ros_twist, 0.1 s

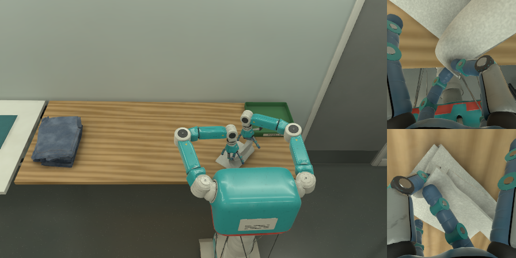R 496 -76 98, -15 -16 -98, -74 68 0, 0, tips 0 -31 122, 84 0 118, 0 -31 103, -75 0 122. L 366 46 107, -13 -15 -98, 74 -67 1, 0, tips 0 8 119, 76 0 122, 0 -5 118, -75 0 122. Base. Camera -883 439 1643, 70 -8 -71, -7 -100 4

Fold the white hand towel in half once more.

right_twist: {linear: {x: 0.028, y: 0.036, z: -0.051}, angular: {x: -0.15, y: 0.04, z: 0.00}}
right_gripper: {position: 0.000}
right_thumb: {thumb_x: 0.000, thumb_y: 0.000, thumb_z: 0.000}
right_index: {index_x: 0.000, index_y: 0.000, index_z: 0.000}
right_middle: {middle_x: 0.000, middle_y: 0.000, middle_z: 0.000}
right_ring: {ring_x: 0.000, ring_y: 0.000, ring_z: 0.000}
left_twist: {linear: {x: 0.032, y: 0.042, z: -0.037}, angular: {x: -0.11, y: 0.05, z: 0.00}}
left_gripper: {position: 0.000}
left_thumb: {thumb_x: 0.000, thumb_y: 0.000, thumb_z: 0.000}
left_index: {index_x: 0.000, index_y: 0.000, index_z: 0.000}
left_middle: {middle_x: 0.000, middle_y: 0.000, middle_z: 0.000}
left_ring: {ring_x: 0.000, ring_y: 0.000, ring_z: 0.000}
cmd_vel: {linear: {x: 0.000, y: 0.000}, angular: {z: 0.00}}
